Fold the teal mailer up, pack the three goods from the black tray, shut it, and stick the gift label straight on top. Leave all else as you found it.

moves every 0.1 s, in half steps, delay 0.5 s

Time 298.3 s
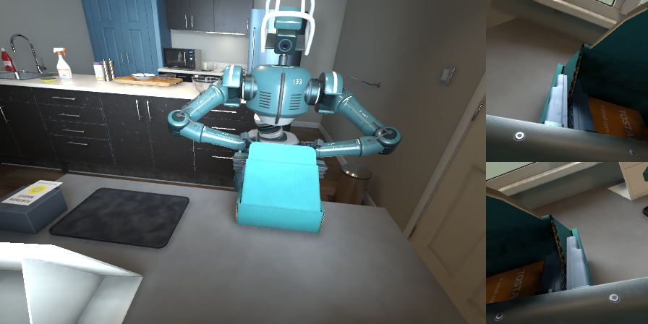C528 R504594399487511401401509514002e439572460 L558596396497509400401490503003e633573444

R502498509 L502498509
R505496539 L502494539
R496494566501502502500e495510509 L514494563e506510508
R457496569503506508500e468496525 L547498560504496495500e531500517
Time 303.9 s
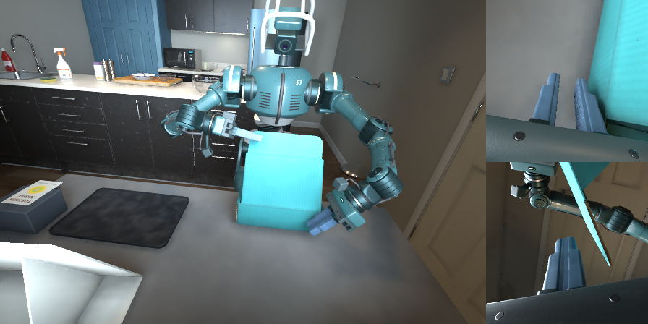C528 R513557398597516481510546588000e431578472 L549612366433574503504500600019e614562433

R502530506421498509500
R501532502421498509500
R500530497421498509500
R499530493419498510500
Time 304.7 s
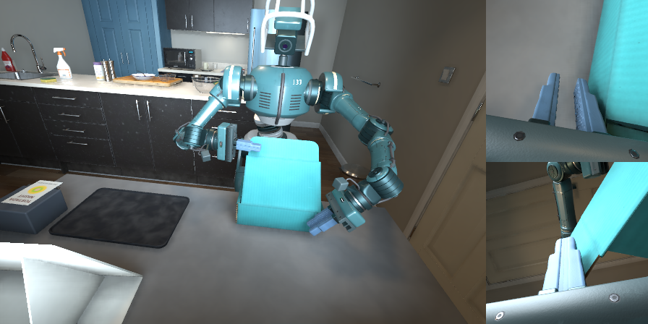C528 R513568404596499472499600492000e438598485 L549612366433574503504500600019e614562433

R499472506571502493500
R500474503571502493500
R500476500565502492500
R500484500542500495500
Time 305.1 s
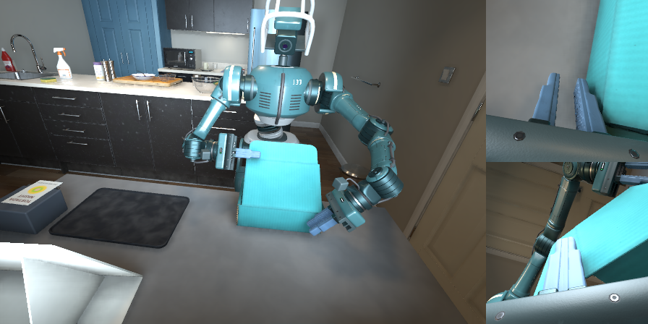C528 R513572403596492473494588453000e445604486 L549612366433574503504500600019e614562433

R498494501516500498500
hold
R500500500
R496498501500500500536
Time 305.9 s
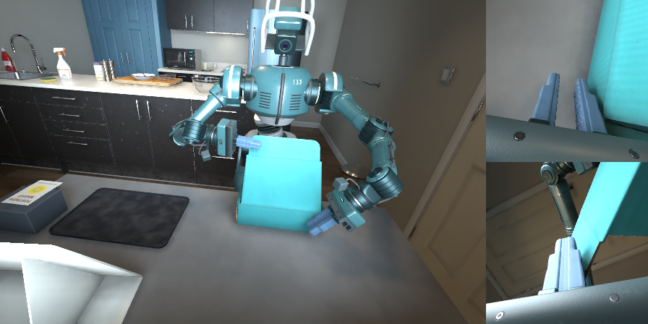C528 R513565404596504472502598519000e434593483 L549612366433574503504500600019e614562433

R449502529528500496500
R475502532552502492500
R495502532569502491500e460458524
R503502530569502491500
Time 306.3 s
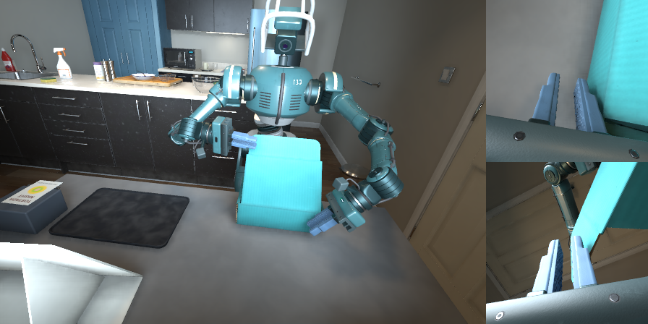C528 R508563405596504472502598519016e432592485 L549612366433574503504500600019e614562433

R504500518543502494500
R502500506516500498500
hold
R500500500
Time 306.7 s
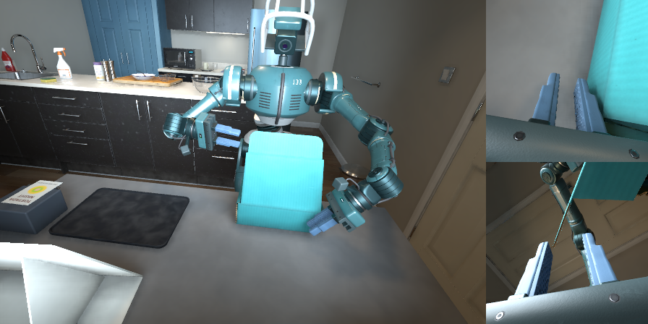C528 R497563410596507472504592538036e424588492 L549612366433574503504500600019e614562433

R500498497501500502500 L498500501
R502488483514500499500 L491500502
R505478471525500496500 L486502501500502500500
R518482471523500497500 L487502500
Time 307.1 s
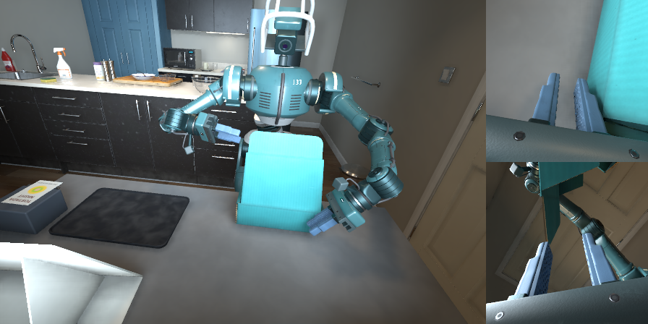C528 R498563414596512475508574567036e420582495 L549612366433574503504500600019e614562433

R532492475514502499500
R542500482 L500498500
R547506486
R547508489500500500500
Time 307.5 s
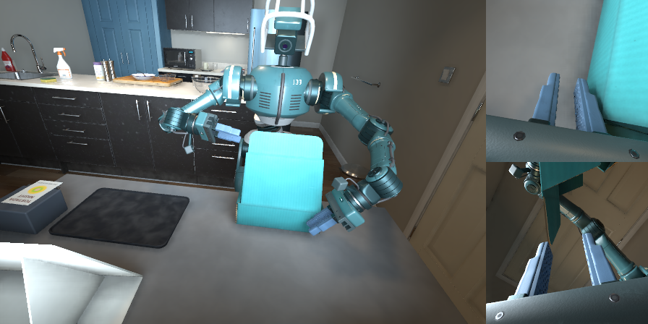C528 R498562413596513476508571570036e420581492 L548612366433574503504500600019e614562433

R545506490
R528504493
hold
hold
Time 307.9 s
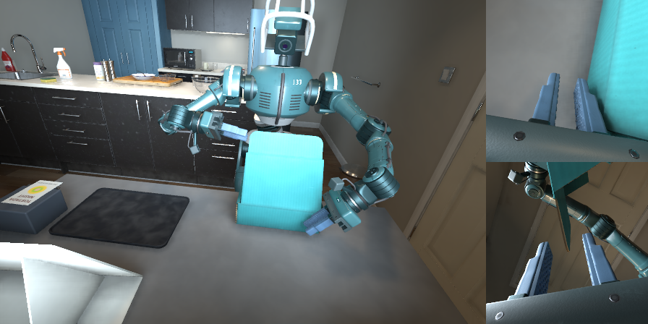C528 R504559408596514477510562578036e423580484 L547612366433574504505500600019e613562433

hold
hold
hold
R500500500500500500464
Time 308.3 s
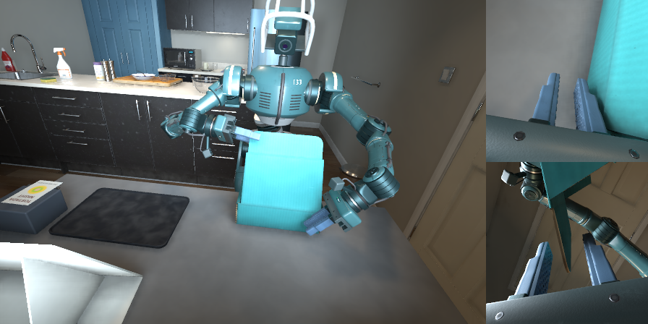C528 R513561406596514477510562578036e427582480 L547612366433574504505500600019e613562433

hold
hold
hold
hold
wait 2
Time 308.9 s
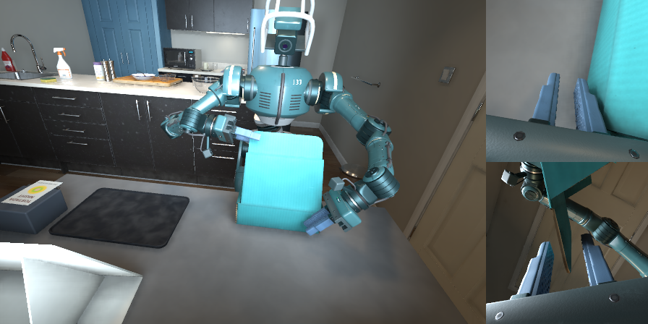C528 R513561406596514477510562578028e427582480 L547612366433574504505500600019e613562433

hold
R499506506480500503500
R501516514445498507500
R502526519420498512500
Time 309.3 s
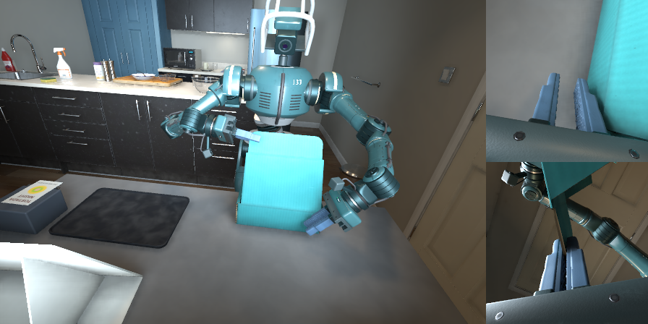C528 R513561406596514477510562578003e427582480 L547612366433574504505500600019e613562433

R504530518410498512500
R503530510410498512500
R504530505410498512500
R502532499410500512500
R501532494407500511500
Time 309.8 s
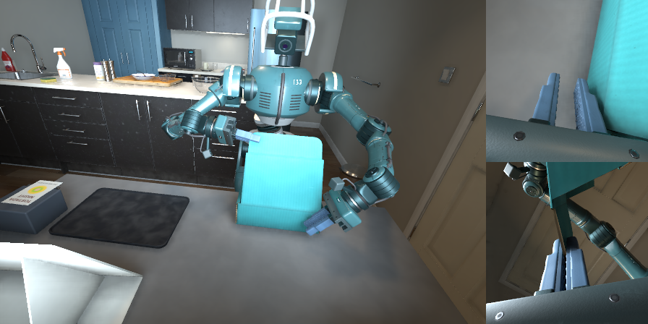C528 R513562407596511475508575565002e427585482 L547612366433574504505500600019e613562433

R500532490407500511500
R502530486410498512500
R503516490446500509500
R501496502507502502500e486492501
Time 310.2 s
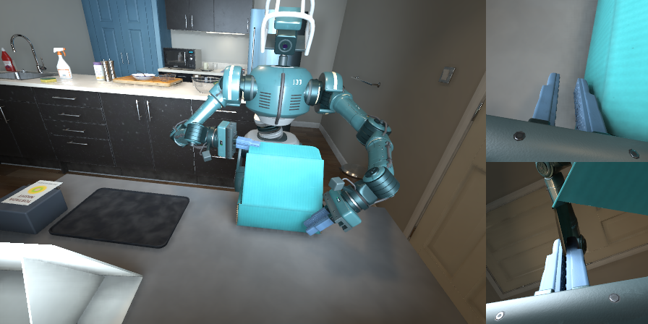C528 R513568410596502471502599515002e434597490 L547612366433574504505500600019e613562433

R500482510552502495500
R501476512566500494500
R502474509568500493500
R501474507568500493500
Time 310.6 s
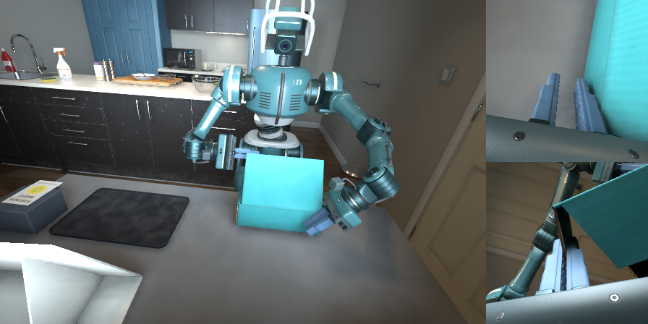C528 R513576408596490474494582444002e446607492 L547612366433574504505500600019e613562433

R499480506553500494500e463462491
R500490503526500498500
hold
hold
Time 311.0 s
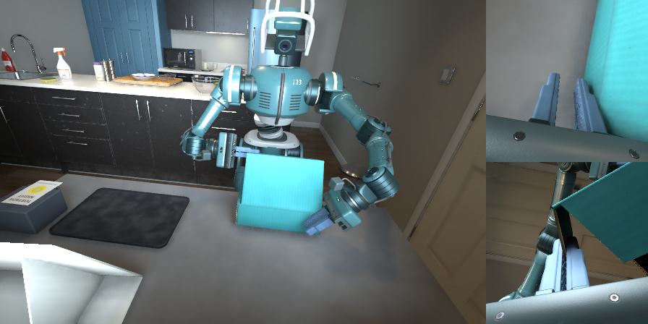C528 R513574409596494471495594466002e441604492 L547612366433574504505500600019e613562433

hold
R500500500500500500540
R500500500500500500540
R500500500498500501540
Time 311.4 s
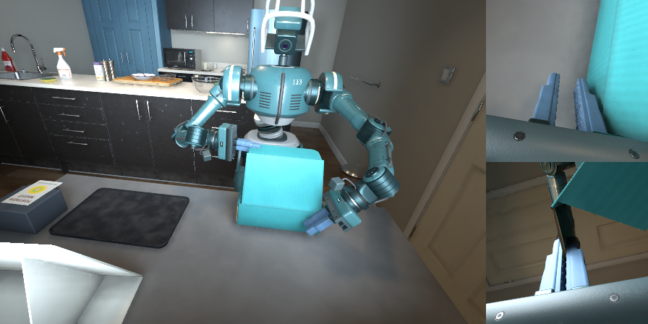C528 R513569410595501470500600502002e433597491 L547612366433574504505500600019e613562433

R500500500498498501540
R500500500500498500540
R500500500500500500537
hold
hold
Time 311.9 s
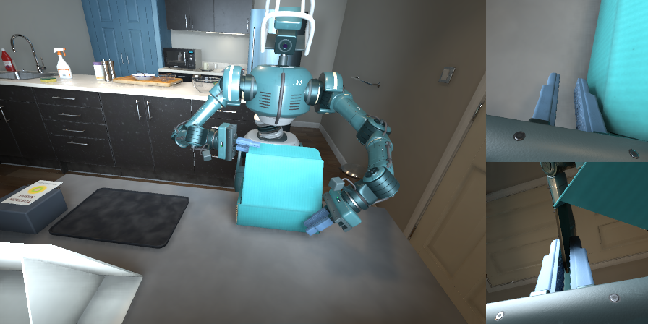C528 R513569410595500470500600503013e433597491 L547612366433574504505500600019e613562433

hold
hold
R484500505
R454500513
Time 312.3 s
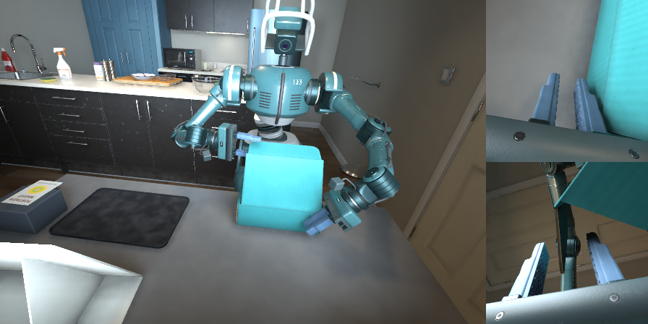C528 R513569410596501471500600502044e434597491 L547612366433574504505500600019e613562433

R435488520493494508500
R436468525483482524500
R452446520471470541500
R471434512461462554500
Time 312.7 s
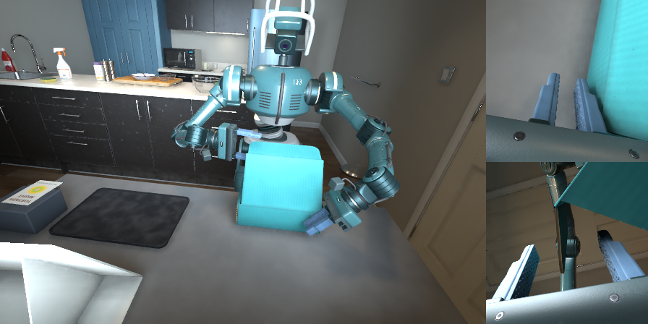C528 R513569410596501471500600502068e434597491 L547612366433574504505500600019e613562433

R491436505456458560500
R508448497454456561500
R523464490454454561500
R534478481454454561500
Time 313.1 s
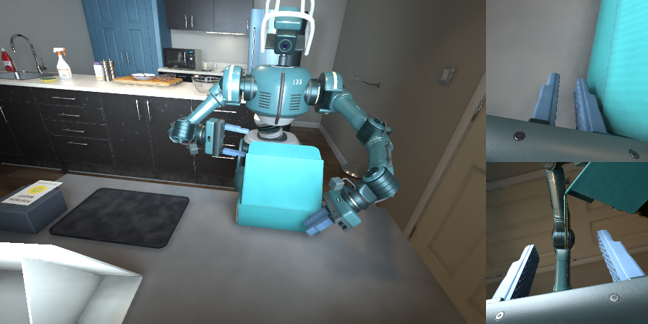C528 R502566414597507476492600496068e428592493 L547612366433574504505500600019e613562433

R543488477454456561500e552412414
R546492472452456563500e549398429
R545490470454458561500e544384446
R545490467456458560500e546384459 Le503492500
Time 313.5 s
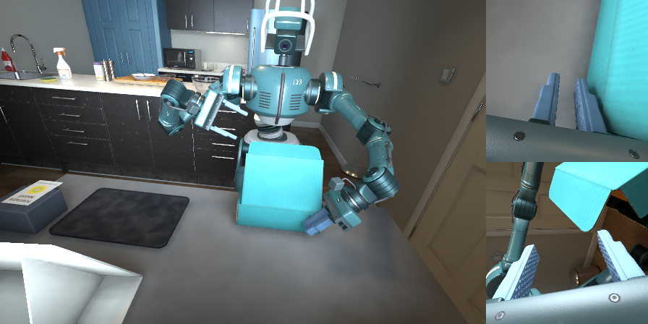C528 R499554415590543496460581458068e427575474 L547612366433574504505500600019e613562433

R556490464454458561500e560390466
R573494463454458558500e586404464
R591506464463464550500
R609516468476476531500
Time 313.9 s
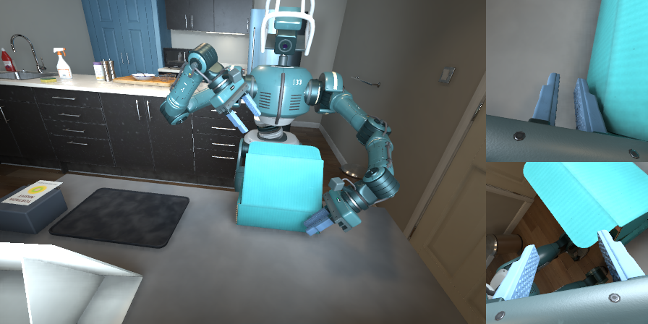C528 R508551411561579500452537421068e438555455 L547612366433574504505500600019e613562433

R620526475487488515500
R625534481492496503500
R597528488
R549516495
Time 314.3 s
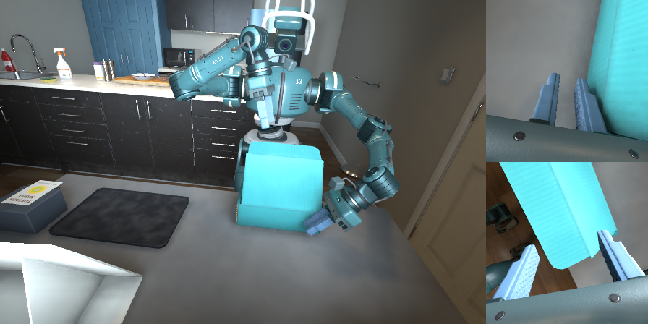C528 R521549404523596483474489404068e452532446 L547612366433574504505500600019e613561433

hold
hold
R501500502
hold
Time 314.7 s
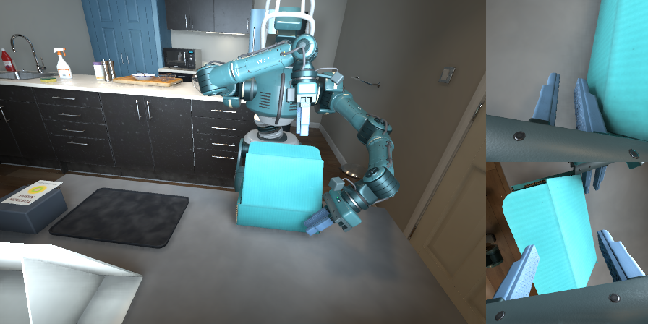C528 R545554398509596473489474404068e476528441 L547612366433574504505500600019e613562433

R500500500500500500500
R500500500
R501500502
hold
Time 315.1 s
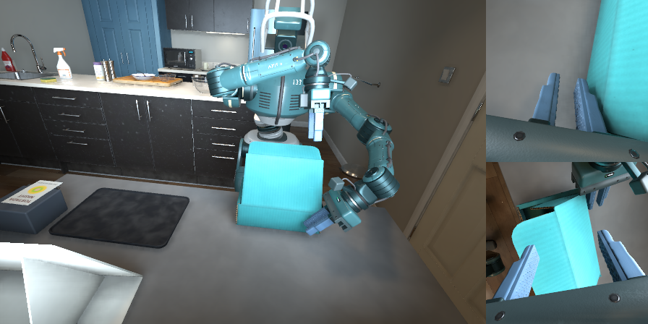C528 R551556397510596473488474404068e481529440 L547612366433574504505500600019e613562433

hold
hold
R499524508500496500500 L503500500
R499546516500494500500e480522498 L506500501500498500500
R499550511e485524497 L508500501500496500500
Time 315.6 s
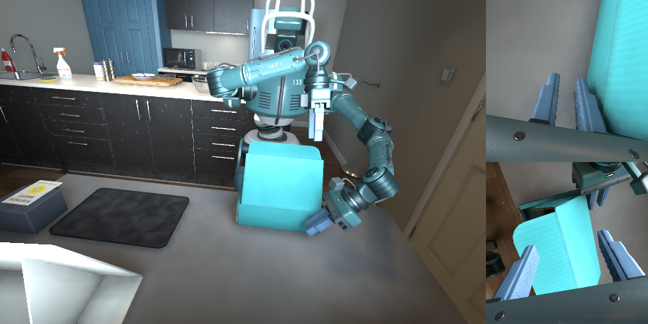C528 R552556398510596473488474404068e481529440 L547612366433574504505500600019e613562433

R501540507e490520497 L507500502
R501536512e493518498 L507500499500498500500
R502532516 L506502501500498500500
R502530519
R501530517
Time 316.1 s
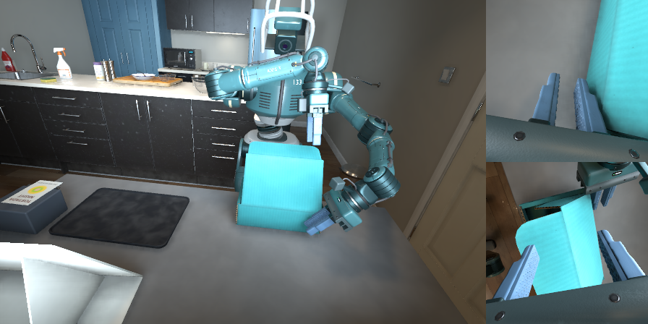C528 R551561399511596473490474404068e479531440 L547612366433574503505500600019e614562433

R499532516 L500500500
R500534513
R501534512
R500534510500498500500
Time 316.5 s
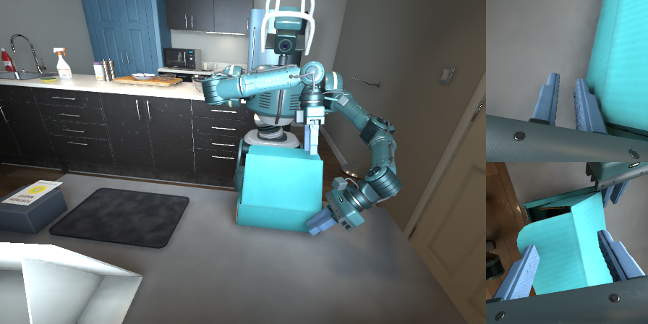C528 R552568401511596473491474404068e477535439 L549612367433574502503500600019e616562434

R501536504
R499536496
R499534488
R496528482
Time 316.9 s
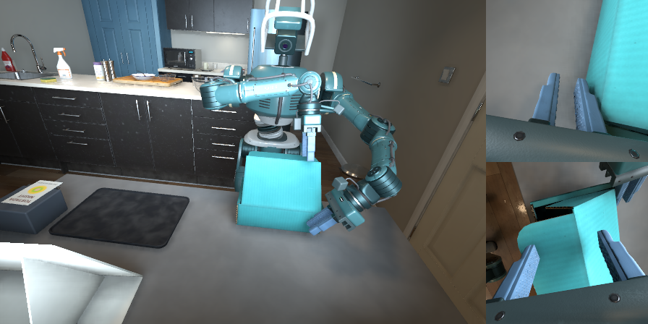C528 R552575405511596473490474404068e475539439 L549612367433574502503500600019e616562434

R495524474
R495520468
R498522474
R501526484
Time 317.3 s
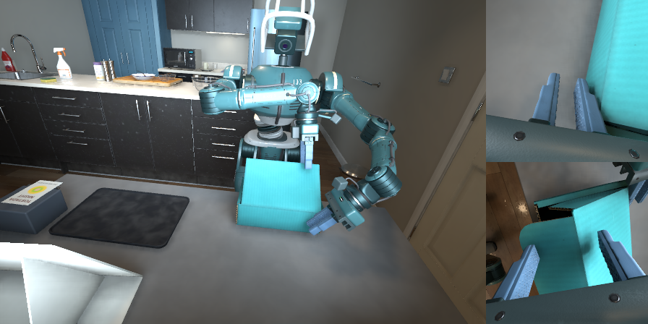C528 R552583406511596473491474404068e474544439 L549612367433574502503500600019e616562434

R501534494
R500534500
R501524502
hold
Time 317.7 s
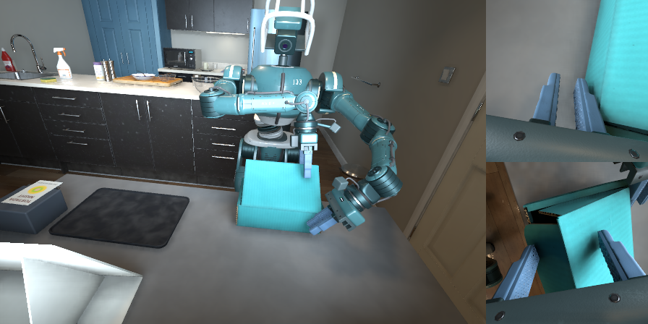C528 R551588402511596474491475404068e475546439 L549612367433574502503500600018e616562434

R500508497
hold
R500508497504500499509
R504512502514498499500
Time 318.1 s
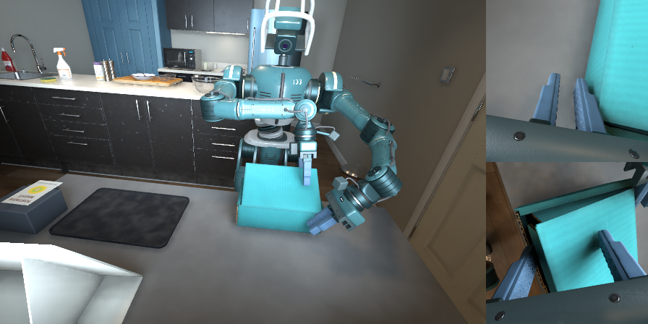C528 R551593400511596473491474404069e475549439 L549612367433574502503500600018e616562434

R508516507524496499500e519504498
R508512514530498497500e519502498
R507512515532500495500
R505518516532498495500
R504522515530498497500
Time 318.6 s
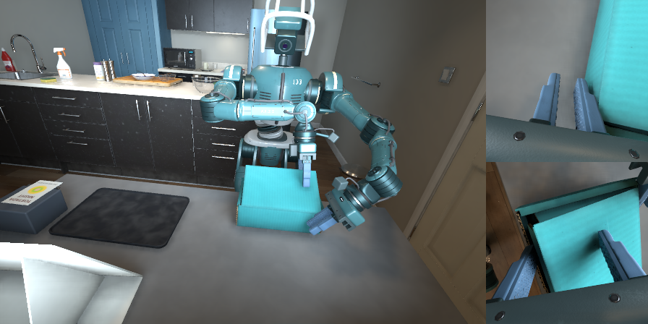C528 R551594401511596473491474404073e475550440 L549612367433574502503500600018e616562434

R502516509519500498500
R502506506507500499500
hold
R501502502
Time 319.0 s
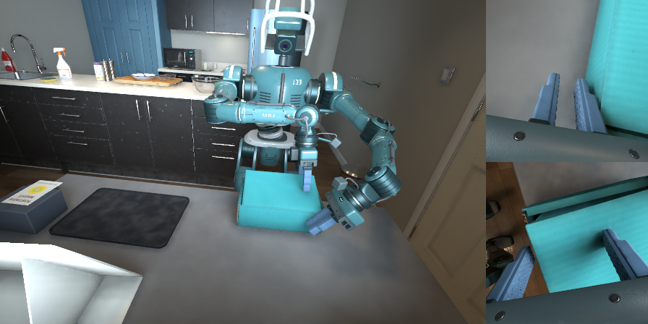C528 R552596402512599489492490401078e478551439 L549612367433574502503500600019e616562434

hold
hold
R474462500496500501460 L502476486500498500482
R443430499491502502460 L503450475
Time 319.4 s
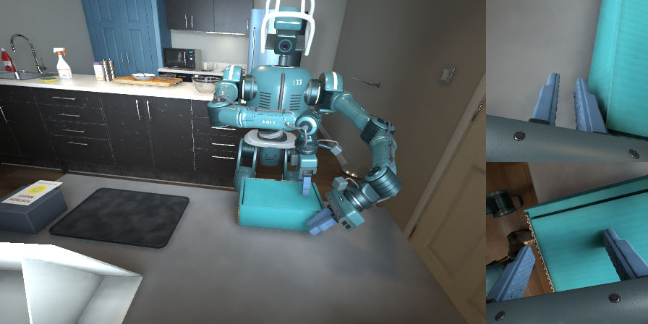C528 R553600404514599505492506401078e481553439 L549612367433574502503500600019e616562434

R405440498484504505460 L501426482
R378478499481504508466 L494424499500498497500
R365494499478504507500e374490537 L460432514501492494500
R363498500478504507500 L420448524501486489500
R365496499478502507500 L395462528503482488500
R365498499479502509500 L389470530503480488500e454460490
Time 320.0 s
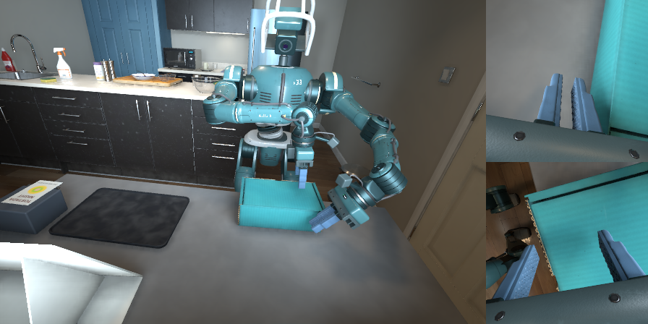C528 R547592404513599502492503400064e475550439 L549607364433574501502500600008e614559433

R366496501477504510500 L388472532500480487500
R366496501476504508500 L389472530500480487500
R363496500478504507500 L388472532503480488500
R366496501479504509500e424496597 L398474529503482488500
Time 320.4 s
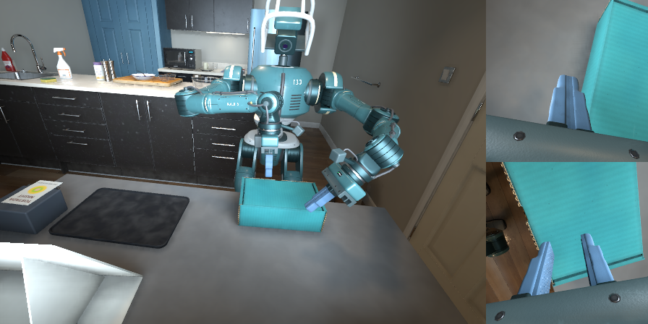C528 R519589403508598485489486402030e450547447 L541592366437577498496500600000e614552431

R369496501478504507500e435494602 L438484518501488492500
R366496501476504508500e444492604 L478494507
R366496501476504508500
R369496501478504507500
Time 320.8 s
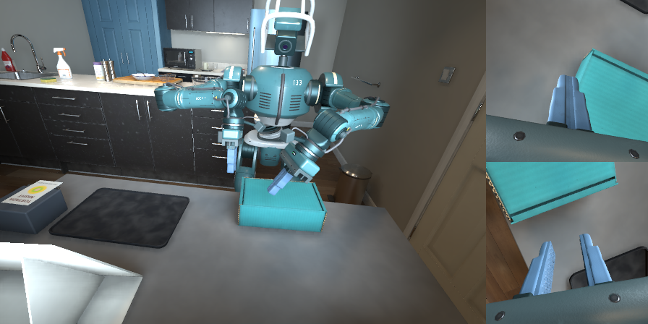C528 R490588403501594467488467406030e428548463 L516586372446583490481500598000e601544429

R364498502476504508500
R363500500475504510500
R366504501473504508500
R363508500472506509500
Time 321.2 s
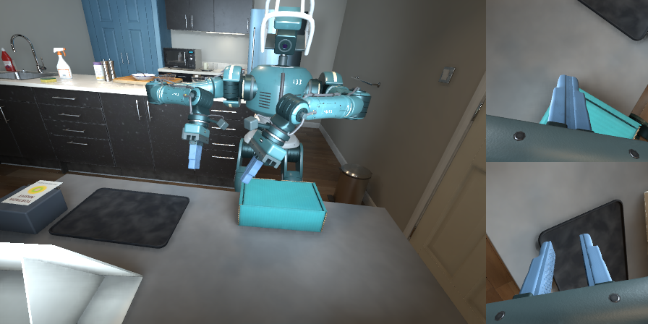C528 R460587403495587451487451414030e413547485 L502582376452587486472500596000e588539430

R366510501472506509500
R364510502472504509500
R367508502472504509500
R367508502470506511500
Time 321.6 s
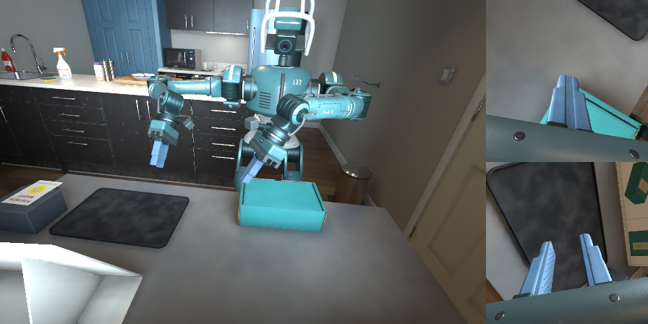C528 R431587403488576436488435425030e407546506 L502582376452587486472500596000e588539430

R366510501470506511500
R364510502469504509500
R367510502471504508500
R376506500473504508500
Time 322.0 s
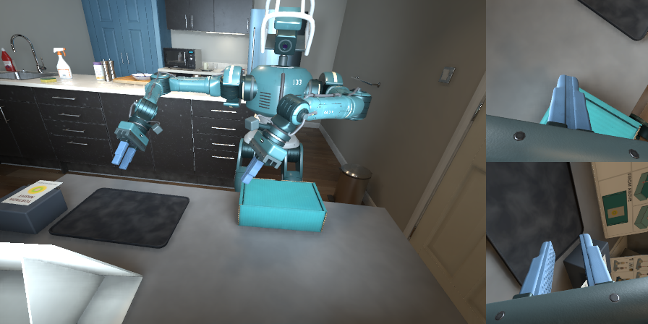C528 R402588402481560422491420441030e406544519 L502582376452587486472500596000e588539430

R423502499484504505500
R470500498
hold
R500500497500500500500
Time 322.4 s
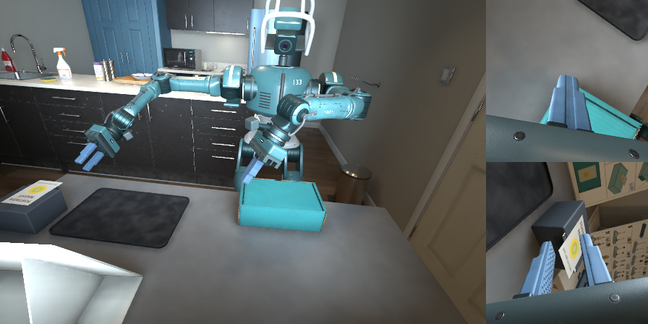C528 R373590403474540412495408460030e406544520 L502582376452587486472500596000e588539430

hold
hold
hold
hold
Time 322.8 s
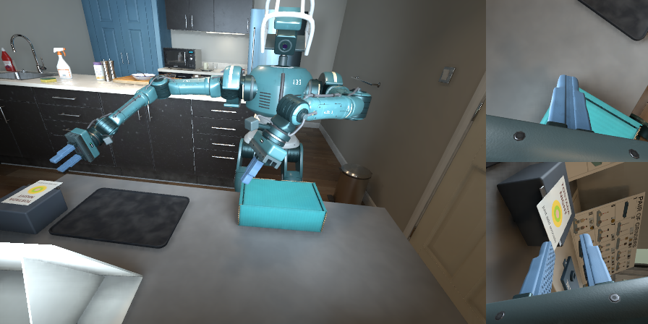C528 R355591403471527408498404472030e406548514 L502582376452587486472500596000e588539430

R500500497
R499500496
hold
hold
hold
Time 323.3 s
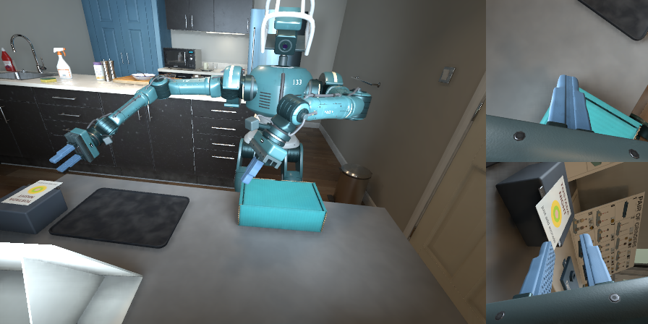C528 R355591403471527408498404472030e406548514 L502582376452587486472500596000e588539430

R503520500490500500500
R501540502480500500500
R496546498478502502500
R495538491478502502500
R497526477486500501500
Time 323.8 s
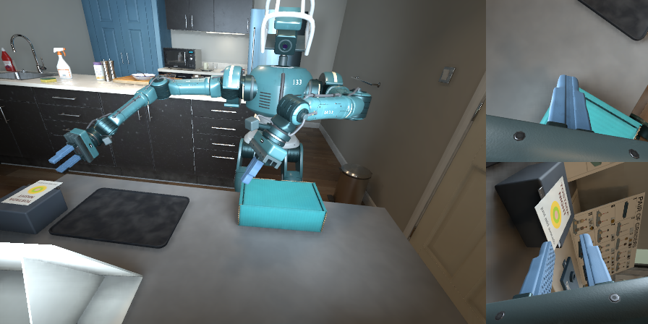C528 R355591402471527408498404472030e406548513 L502582376452587486472500596000e588539430

R496512465
R495500458
R495500458
R496500472500502500500
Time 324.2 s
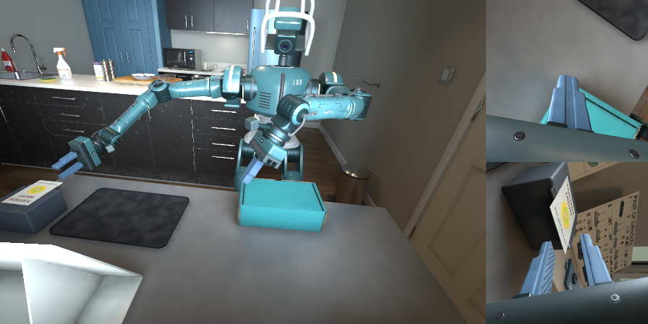C528 R355597402470516406498401483030e407553510 L502582376452587486472500596000e588539430

R499500488
hold
hold
hold
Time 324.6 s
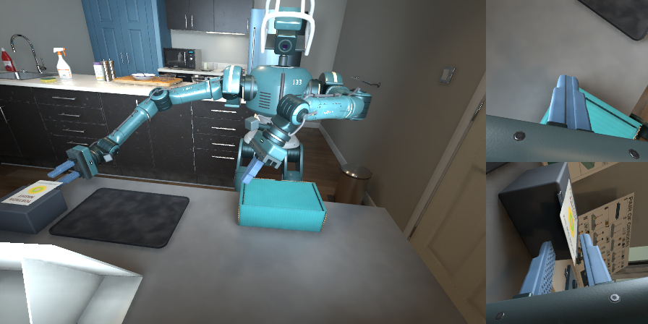C528 R354600396470510405499401490030e409560502 L502582376452587486472500596000e588539430

hold
hold
R500500503
hold
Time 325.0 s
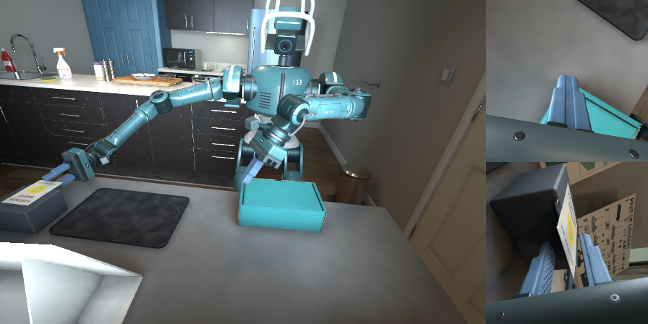C528 R354600392470510405499401490030e410561499 L502582376452587486472500596000e588539430

hold
hold
R500500500500500500470
hold
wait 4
